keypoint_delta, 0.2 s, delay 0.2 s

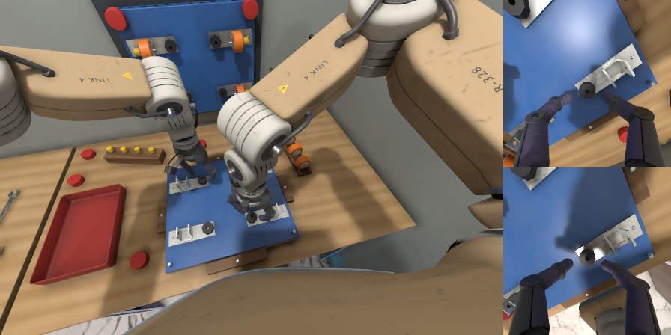R 0 471 185, 0 100 0, 93 0 -36, 43, tips 0 -30 146, 0 29 147. L -158 472 308, 0 100 0, -94 0 35, 42, tips 0 30 146, 0 -29 147. Base. Camera 543, 0 81 58, 100 0 0

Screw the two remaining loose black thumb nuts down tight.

R502512500507499523489501477t500500500i500501500 L499510500504501499496501504t500500500i500500500 B500500500
